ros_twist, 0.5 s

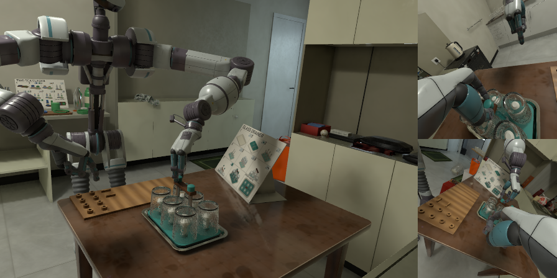R 568 -212 195, 0 -1 -100, -1 100 -1, 0, tips 44 96 117, 40 136 150, 7 50 80. L 593 140 177, 3 -5 -100, -72 69 -5, 11, tips 21 -37 153, 24 -82 154, 9 -55 87. Base. Camera 1494 -330 572, -81 53 -24, 53 85 7

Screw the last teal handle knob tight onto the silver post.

right_twist: {linear: {x: 0.000, y: 0.000, z: 0.000}, angular: {x: 0.00, y: 0.00, z: 0.00}}
right_gripper: {position: 0.000}
right_thumb: {thumb_x: 0.000, thumb_y: 0.000, thumb_z: 0.000}
right_index: {index_x: 0.000, index_y: 0.000, index_z: 0.000}
right_middle: {middle_x: 0.000, middle_y: 0.000, middle_z: 0.000}
left_twist: {linear: {x: 0.000, y: 0.000, z: 0.000}, angular: {x: 0.00, y: 0.00, z: 0.00}}
left_gripper: {position: 0.000}
left_thumb: {thumb_x: -0.009, thumb_y: -0.013, thumb_z: -0.002}
left_index: {index_x: 0.009, index_y: 0.014, index_z: -0.002}
left_middle: {middle_x: 0.000, middle_y: 0.000, middle_z: 0.000}
cmd_vel: {linear: {x: 0.000, y: 0.000}, angular: {z: 0.000}}
